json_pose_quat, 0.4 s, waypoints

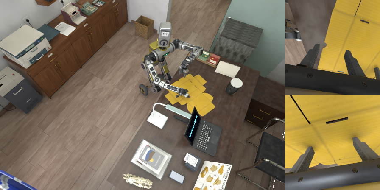R 592 -54 778, -1 57 -82, -100 -2 0, 93. L 398 35 864, 6 0 -100, 100 6 6, 60. Base. Camera 1159 -1085 2540, -42 29 -86, 58 82 0
{"right": {"position": [0.592, -0.054, 0.778], "rotation": [0.211, -0.680, 0.669, 0.213], "gripper": 0.093}, "left": {"position": [0.398, 0.035, 0.864], "rotation": [0.021, 0.685, 0.727, 0.023], "gripper": 0.060}, "base": [0.000, 0.000, 0.000]}

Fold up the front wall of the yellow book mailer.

{"right": {"position": [0.590, -0.054, 0.766], "rotation": [0.205, -0.683, 0.669, 0.210], "gripper": 0.094}, "left": {"position": [0.402, 0.030, 0.777], "rotation": [0.023, 0.706, 0.708, 0.021]}}
